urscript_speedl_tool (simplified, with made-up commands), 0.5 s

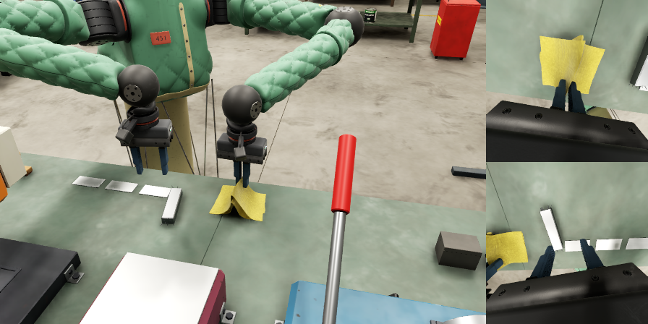R -225 524 796, 0 100 0, -100 0 6, 50. L -11 577 813, -1 100 1, -96 -1 27, 7. Camera 636, -1 54 84, 100 2 0

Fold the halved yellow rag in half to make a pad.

right: speedl(in_tool([0.000, -0.001, 0.000, 0.00, 0.00, 0.00]), a=5)
right: rq_move(140)
left: speedl(in_tool([0.001, 0.030, -0.111, -0.51, 0.01, 0.00]), a=5)
left: rq_move(236)
